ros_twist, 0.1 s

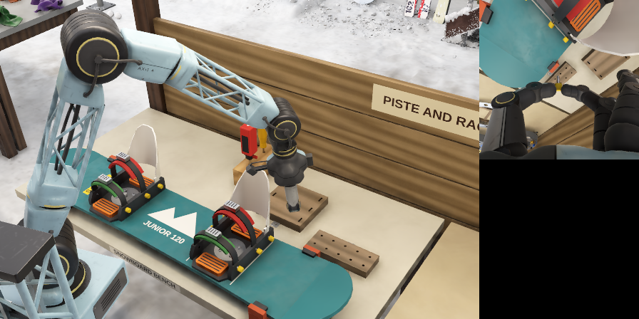R 487 -455 254, 16 -6 -99, 91 40 13, 7, tips 0 -17 158, 30 110 168, 0 13 160, -30 110 169. Base. Camera -652 -810 1239, 75 33 -58, 36 -93 -6

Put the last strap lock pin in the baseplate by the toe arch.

twist: {linear: {x: -0.024, y: 0.130, z: 0.035}, angular: {x: 0.41, y: 0.19, z: 1.27}}
gripper: {position: 0.000}
thumb: {thumb_x: 0.000, thumb_y: 0.000, thumb_z: 0.000}
index: {index_x: 0.000, index_y: 0.000, index_z: 0.000}
middle: {middle_x: 0.000, middle_y: 0.000, middle_z: 0.000}
ring: {ring_x: 0.000, ring_y: 0.000, ring_z: 0.000}
cmd_vel: {linear: {x: 0.000, y: 0.000}, angular: {z: 0.00}}
